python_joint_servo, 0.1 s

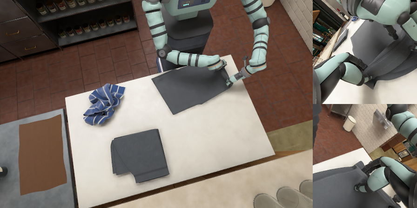R joints 51 7 -50 78 91 -86 -19, 388 119 879, 0 0 -100, -26 97 0, 38, tips 13 16 106, 19 66 107, 3 67 106. L joints 40 37 -31 84 99 -84 -22, 504 156 886, 0 0 -100, -26 97 0, 4, tips 14 -32 104, 18 -50 105, 4 -49 105. Torso joints 305. Base. Camera 850 -356 1943, -28 3 -96, 22 98 -4
right.servo_j([0.893, 0.120, -0.873, 1.367, 1.596, -1.506, -0.337])
right.gripper.move(0.038)
right.move_thumb(0.013, 0.016, 0.106)
right.move_index(0.019, 0.066, 0.107)
right.move_middle(0.003, 0.067, 0.106)
left.servo_j([0.692, 0.644, -0.532, 1.465, 1.735, -1.473, -0.378])
left.gripper.move(0.004)
left.move_thumb(0.014, -0.032, 0.104)
left.move_index(0.018, -0.050, 0.105)
left.move_middle(0.004, -0.049, 0.105)
torso.move(0.305)
base.move(0.000, 0.000, 0.000)

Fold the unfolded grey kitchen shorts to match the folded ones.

right.servo_j([0.889, 0.119, -0.874, 1.361, 1.592, -1.501, -0.345])
right.gripper.move(0.072)
right.move_thumb(0.013, -0.004, 0.104)
right.move_index(0.018, 0.081, 0.105)
right.move_middle(0.003, 0.081, 0.105)
left.servo_j([0.693, 0.644, -0.532, 1.464, 1.736, -1.473, -0.377])
left.gripper.move(0.000)
left.move_thumb(0.017, -0.062, 0.088)
left.move_index(0.016, -0.028, 0.095)
left.move_middle(0.004, -0.038, 0.100)
